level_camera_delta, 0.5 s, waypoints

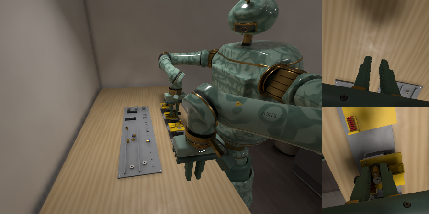R 81 428 737, 0 100 0, -99 0 -17, 18. L 92 349 274, 0 100 0, -99 0 -17, 16. Base. Camera 495, 1 47 88, 100 -1 0

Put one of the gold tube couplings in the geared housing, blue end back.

R462481476501500501511 L500500500500502500500 B500500500
